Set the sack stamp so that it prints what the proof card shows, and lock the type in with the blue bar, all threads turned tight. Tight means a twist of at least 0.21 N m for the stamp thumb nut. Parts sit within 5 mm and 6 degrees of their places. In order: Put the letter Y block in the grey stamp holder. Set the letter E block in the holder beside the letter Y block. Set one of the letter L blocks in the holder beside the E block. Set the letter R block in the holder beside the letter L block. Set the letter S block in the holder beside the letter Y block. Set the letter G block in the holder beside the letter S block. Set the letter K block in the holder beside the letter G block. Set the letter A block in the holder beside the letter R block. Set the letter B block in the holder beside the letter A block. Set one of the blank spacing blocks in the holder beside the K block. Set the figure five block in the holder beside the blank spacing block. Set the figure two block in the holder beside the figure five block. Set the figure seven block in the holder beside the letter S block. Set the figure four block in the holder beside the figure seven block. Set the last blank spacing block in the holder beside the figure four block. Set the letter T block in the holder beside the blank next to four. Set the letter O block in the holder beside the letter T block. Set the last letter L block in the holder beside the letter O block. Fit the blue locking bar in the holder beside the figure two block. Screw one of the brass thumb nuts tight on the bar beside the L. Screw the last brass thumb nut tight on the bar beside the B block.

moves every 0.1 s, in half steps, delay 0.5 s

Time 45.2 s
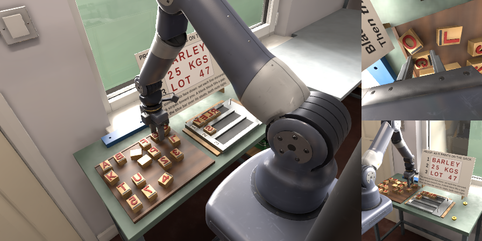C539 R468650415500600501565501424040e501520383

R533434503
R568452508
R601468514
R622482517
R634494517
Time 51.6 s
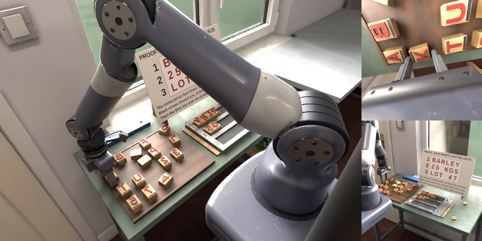C539 R432650367500600500571500429046e481523353

hold
hold
hold
R503498499
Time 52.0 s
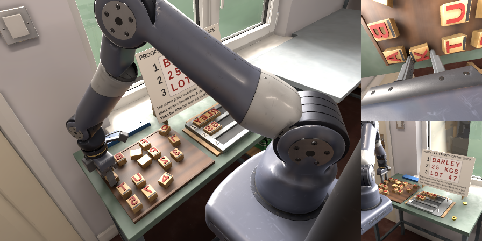C539 R432650367500600500571500429039e480523353

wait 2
R503470499
R506444501500498500500
R518440509500486500500
R533452520500472500500
R556468536500452500500
R577482546500434500500
R586490551500428500500
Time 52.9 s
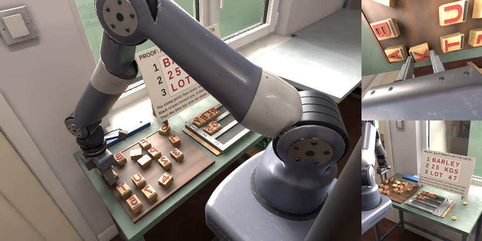C539 R432646367500600500571500429039e481522353

R588490552500424500500
R588494552501424498500
R585496553503424499500
R586498554503424499500
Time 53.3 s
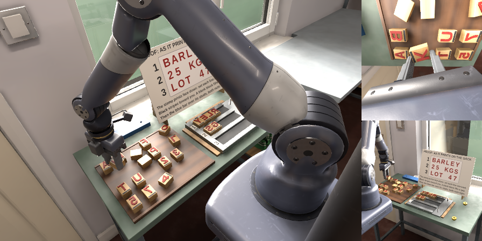C539 R441638373500600500587500451039e489513354

R588498552500424500500
R586500551500426500500
R586498551501426498500
R588498552501424498500
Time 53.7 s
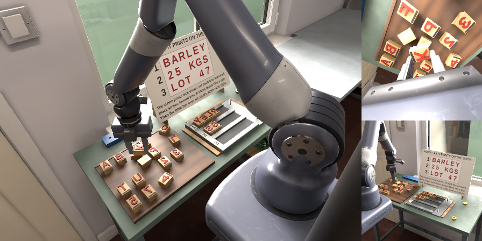C539 R460636384500600500600500505039e499507361

R588498552503424499500
R586500551503424499500
R585500553501424498500
R586500551501424498500
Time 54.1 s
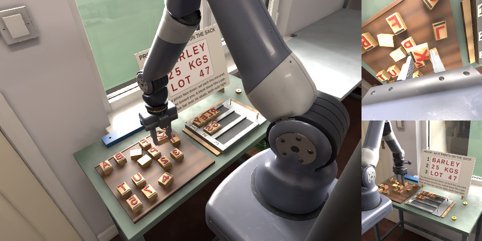C539 R480636397500600499578501563039e511503370

R586502551501424498500
R586506551501424498500
R585510553501424498500
R583514552503426499500
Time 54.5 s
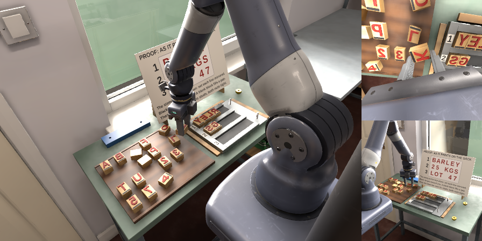C539 R496636407500600500538500593039e519502375

R579516547503430499500
R562512537501444498500
R543508526501462498500
R522504513501480498500
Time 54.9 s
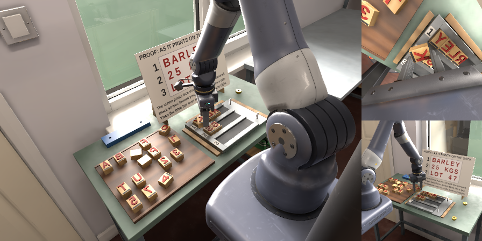C539 R517637419500600500475500597039e532503384

R505500503500494500500
hold
hold
R501500498
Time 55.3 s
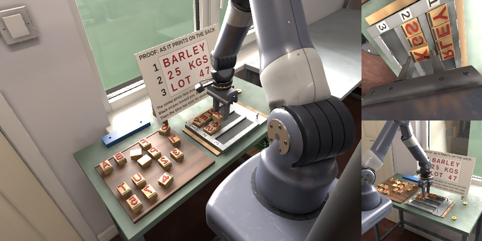C539 R530640427500600500440500580039e538505390

hold
R501510498
R501526498
R502534501
R502530501
R500520500
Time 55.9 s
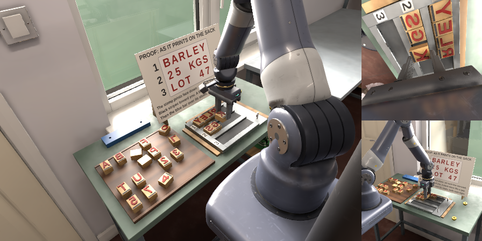C539 R531640428500600500436500577039e540506391

R498514496
R498508496
hold
R498500499500500500510
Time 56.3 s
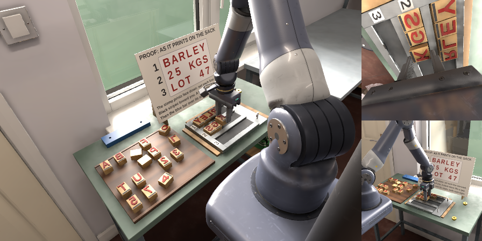C539 R531645428500600500436500577039e539509394

hold
hold
hold
hold
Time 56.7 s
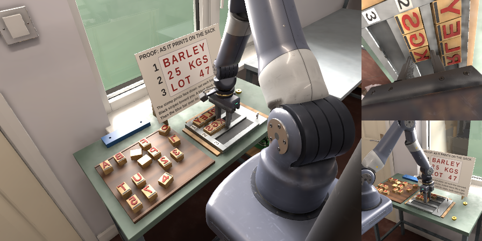C539 R531649428500600500436500577039e538512396

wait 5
R499472497
R493448496
R466452482
R435472468
R404480454500502500500
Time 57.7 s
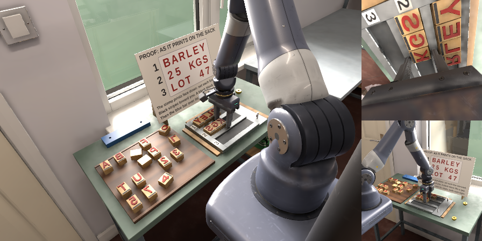C539 R531649428500600500436500577049e538512397

R388484449
R381490445
R383494446499502502500
R380496444
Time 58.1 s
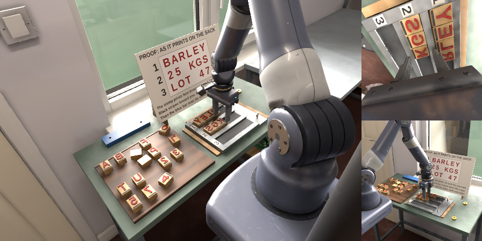C539 R528641427500600500436500577049e538507391

R380498444
R381500443
R380500444499502502500
R383500446
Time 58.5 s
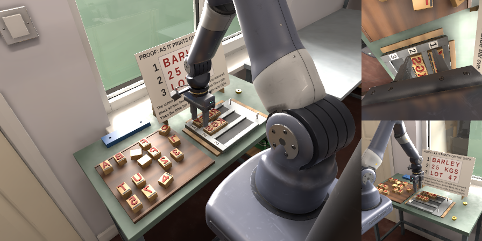C539 R505638416501600501437500577049e524504382

R380500444499502502500
R381504445
R381510445
R386518448499502502500
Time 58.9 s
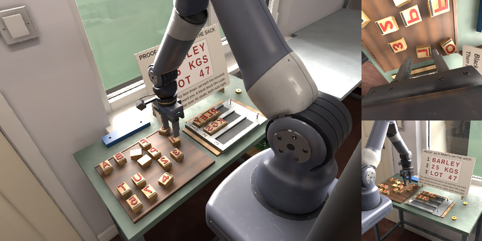C539 R479638404501600501437500578049e510506374

R392522451
R412522459
R440516471
R473506486
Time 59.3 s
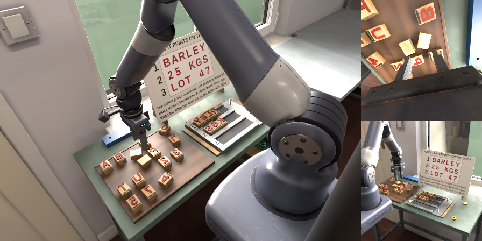C539 R453638392501600500439500579049e496511366

R493500496
hold
hold
hold
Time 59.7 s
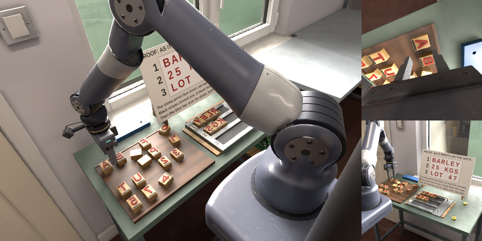C539 R430643382501600500439500579049e484522360

hold
R503498502
hold
hold
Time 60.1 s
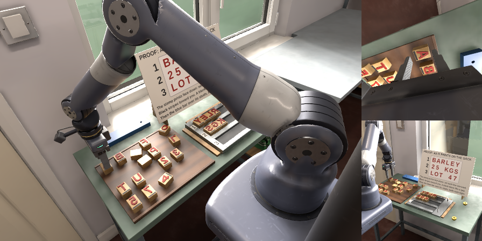C539 R427644380500600500439500579049e482524359

hold
R503512499
R501524498
R501528498498500499500
R503522499
R503514499
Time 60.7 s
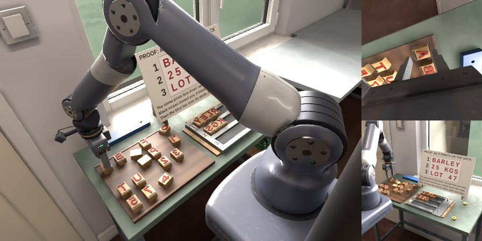C539 R427644381500600500439500579049e482524359

R502504501
R502498501
R502498501502500501480
hold
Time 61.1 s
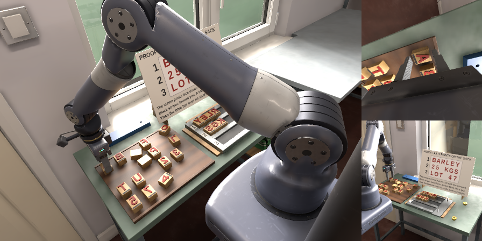C539 R427649380501600499439501579049e480527360

R503498499500500500500
hold
hold
hold
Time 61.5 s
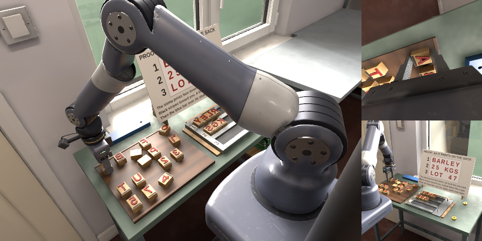C539 R427650380501600499439501579049e480528360

R503468499
R506440501
R526438515
R549454531
R578468549500498500500
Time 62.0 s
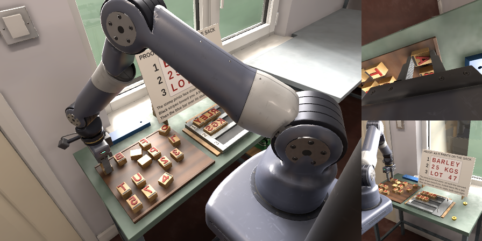C539 R427650380501600500439501579039e479528360

R600482562
R611490571
R611492571
R613496572
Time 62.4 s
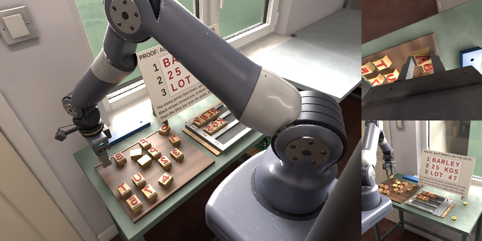C539 R429641382500600500439500579039e484522360

R611498568501498498500
R611498568
R611498571
R611500571
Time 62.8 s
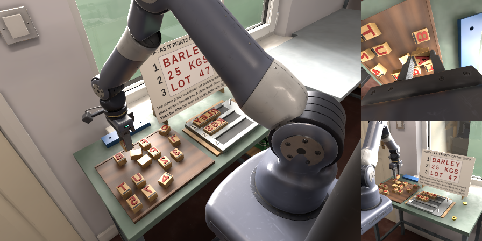C539 R451637396500600500439500579039e498512369

R611498571
R608498569501498498500
R609500567
R609504570
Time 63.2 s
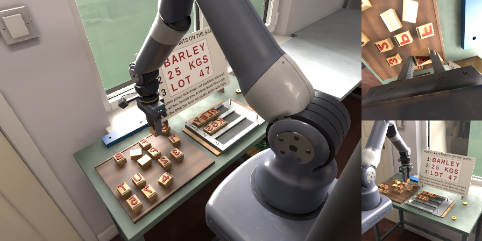C539 R474636411500600500438501578039e510508378

R608508569
R608514569502498501500
R602518563
R583514552
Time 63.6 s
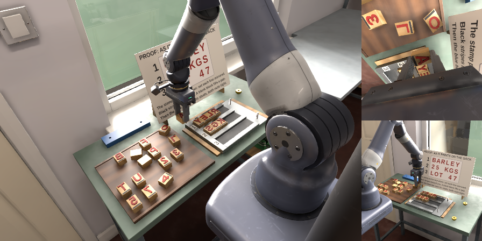C539 R495636425500600499437501578039e520507384

R557510537
R527504516
R509502505
R500500500501500498500
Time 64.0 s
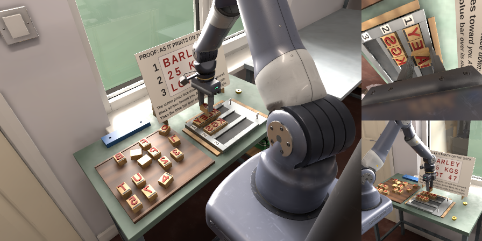C539 R521639441500600500436500577039e537511396

hold
hold
R499498497
hold
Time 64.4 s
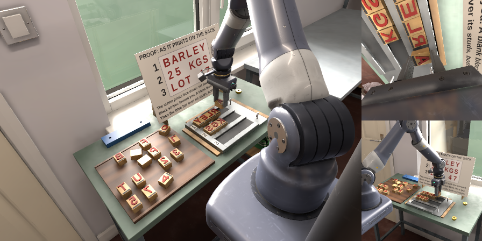C539 R532641448500600500436500577039e541514399

R500508500
R500526500500498500500
R501534498
R501528498
R498520499
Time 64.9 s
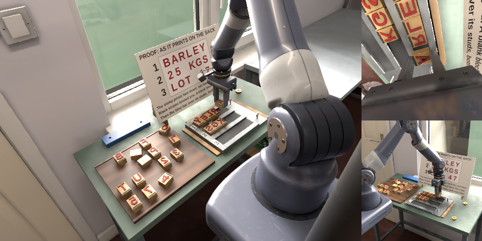C539 R531641448501600500436500577039e541514399

R498514496
R498508496
hold
R499500497499500502510
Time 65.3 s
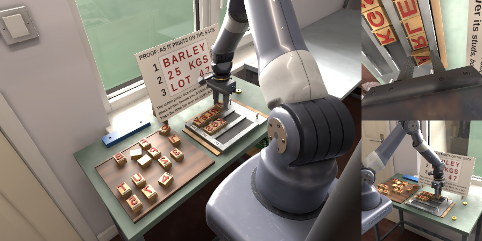C539 R531646448501600500436501577039e540518402

hold
hold
R500498500
hold
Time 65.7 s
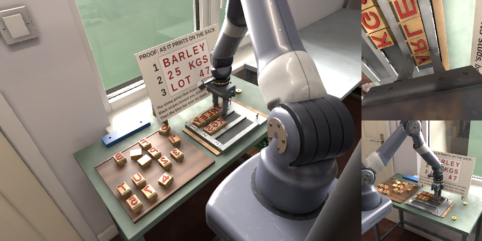C539 R531649448501600500436500577039e539519403

hold
hold
hold
hold
R499498497
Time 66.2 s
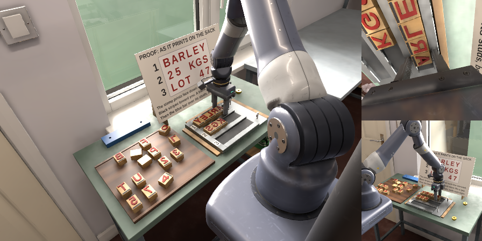C539 R531649448500600499436500577049e540519403

hold
R499500497
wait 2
R501472498
R496448495501500498500
R472450481
R443468463
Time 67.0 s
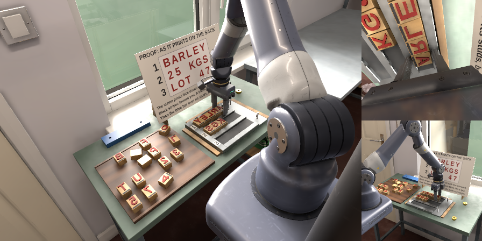C539 R530649447500600499436500577049e539519403

R415480447
R399486435
R392490431
R392492431
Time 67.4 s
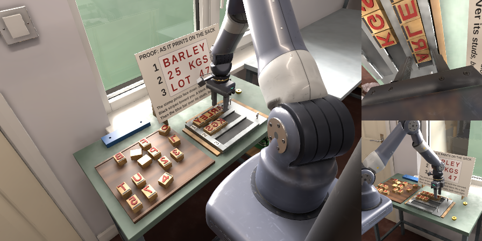C539 R529642447501600500436500577049e538514398

R392496431
R392498431
R390500430499500502500
R394500432
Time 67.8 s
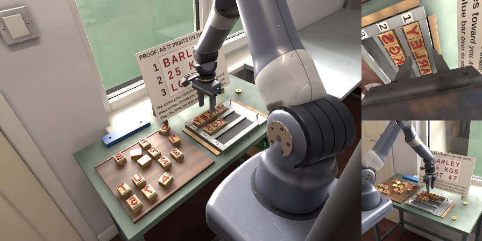C539 R513639437501600500436501577049e530510392

R394500432
R392500431
R394504432
R394508432
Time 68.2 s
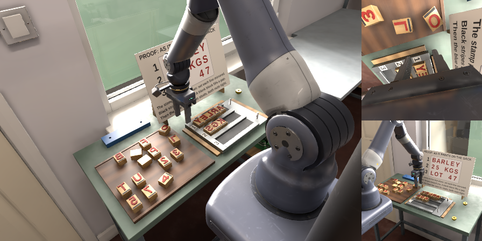C539 R487638420501600500436501577049e513509381

R395518435
R401522439
R425520450
R446514465
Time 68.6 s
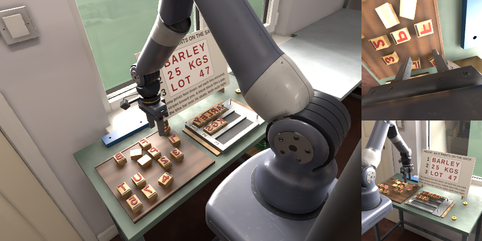C539 R464638405501600500436501577049e500512372

R474508485
R494502494
hold
hold
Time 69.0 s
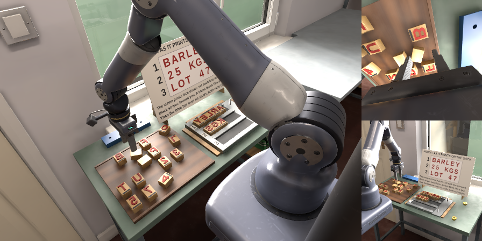C539 R442642392501600500436501577049e488519365

hold
hold
R503498502
hold
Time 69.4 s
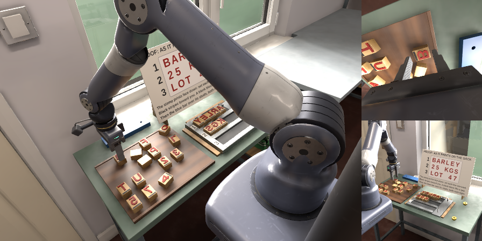C539 R436644388501600500436500577049e486521364

R503498502
hold
hold
hold
R503512499499502502500
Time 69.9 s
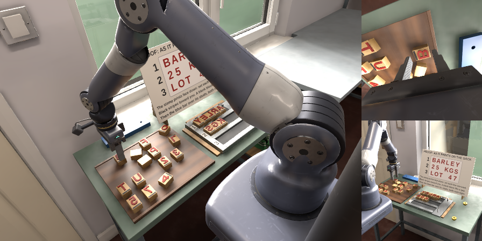C539 R437644389501600500436500577049e486521364

R503526499
R503528499
R501522498
R501514498
hold
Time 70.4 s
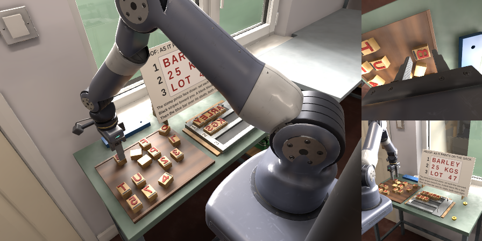C539 R437644389501600500436500577049e486521364

R502500501
R502498501500500500480
hold
R503498499
